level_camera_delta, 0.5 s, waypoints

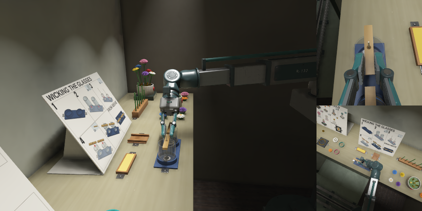R 22 315 646, -12 65 -75, -99 0 16, 15. Base. Camera 408, -1 31 95, 100 4 0

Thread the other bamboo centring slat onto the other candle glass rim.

R499498501500500500513 B500500500
